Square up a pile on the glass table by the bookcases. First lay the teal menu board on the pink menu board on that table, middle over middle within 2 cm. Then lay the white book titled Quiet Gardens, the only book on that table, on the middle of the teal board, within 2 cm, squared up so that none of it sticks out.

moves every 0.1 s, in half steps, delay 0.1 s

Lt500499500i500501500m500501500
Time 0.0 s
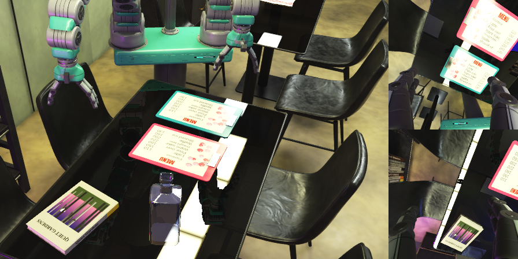C538 R415709545500600500600500505126t500425646i512574647m488574647e424624606 L554695594500600500400500495126t500575645i512426647m488426647e549601652

R502500504500504500500t500506500i500494500m500494500 L500502500500504500500t500494500i500506500m500506500
R506504508500512500500t500512500i500489500m500489500 L502506501500512500500t500488500i500512500m500512500
R513508516500522500500t500511500i500489500m500489500 L503510503500520500500i500509500m500509500
R517510523500530500500t500503501i500498501m500498501 L503516503500528500500t500492502i500506502m500506502
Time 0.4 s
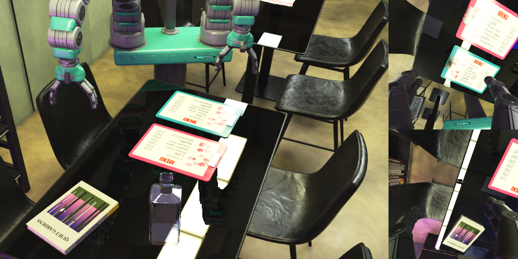C538 R416710546500600500600500499114t500434646i512565647m488565647e424624607 L554695594500600500400500501114t500566646i512435647m488435647e549602652

R524514531500536500500t500514502i500490502m500490502 L505520504500534500500t500503500i500501500m500501500
R530520539500538500500t500500499i500498499m500498499 L505524504500536500500t500501499i500502499m500502499
R535520545500540500500t500499498i500499498m500499498 L507528504500536500500t500500499
R538522551500540500500t500501500i500499500m500499500 L509530502500536500500t500497500i500501500m500501500
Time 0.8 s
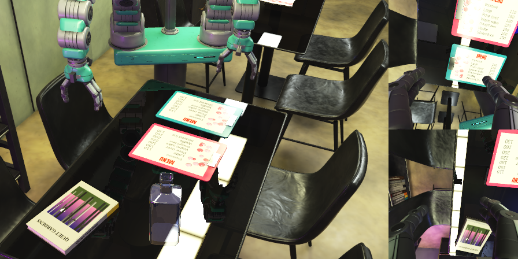C538 R421713553500600500596500473100t500441647i512558648m488558648e425621611 L555700595500600500403500525109t500565646i512439647m488439647e551603652

R540524555501538498500t500519501i500487501m500487501 L507532504500536500500t500482502i500512502m500512502
R543524558501538498500t500499500i500501500m500501500 L509534505498536499500t500498500i500501500m500501500
R549526563501538498500 L509538505498536499500t500495500i500505500m500505500
R550528564500540500500t500489498 L510540506500536500500t500508499i500494499m500494499
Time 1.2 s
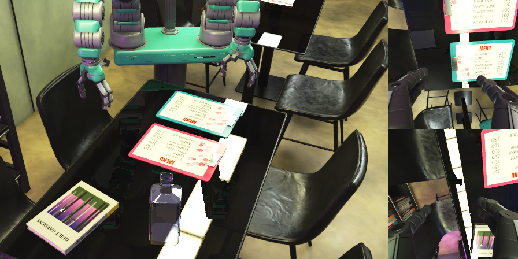C538 R429717563500600500587500450087t500449647i512553648m488553648e428617619 L556706595500600500411500546092t500554647i512445648m488445648e554606651

R551530567501540498500 L510542506500536500500t500505499
R552530568501538498500 L510542506499534502500
R552532571501538498500 L510542506499534502500
R555534571500538500500 L512544505498536499500
